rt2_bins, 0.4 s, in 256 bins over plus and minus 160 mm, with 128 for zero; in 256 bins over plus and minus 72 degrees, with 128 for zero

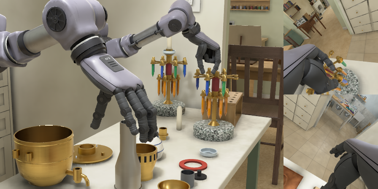R 600 -440 270, 0 0 -100, 100 0 0, 96, tips 15 -12 123, 26 105 124, 5 106 125, -16 106 122, -40 102 103. L 490 337 256, 0 0 -100, -69 -73 0, 11, tips 15 -28 124, 22 -64 126, 5 -44 70, -11 -41 62, -27 -39 56. Base. Camera 989 -1107 506, -45 86 -22, 88 47 1

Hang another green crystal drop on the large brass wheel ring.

0 128 128 128 128 128 128 0 128 128 128 128 128 128 128 128 128 128 128 128 128 128 128 122 183 147 128 128 130 223 128 128 128 128 128 128 128 128 129 128 128 129 128 129 129 128 128 128
